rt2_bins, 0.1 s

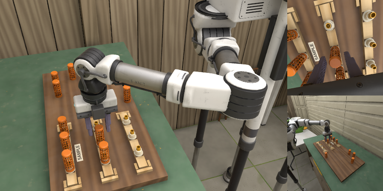R 650 133 101, 0 0 -100, -100 -1 0, 41. Base. Camera 708 753 702, -24 -75 -62, -95 30 0

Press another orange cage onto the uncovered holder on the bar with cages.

0 125 125 142 128 128 128 159 128 128 128
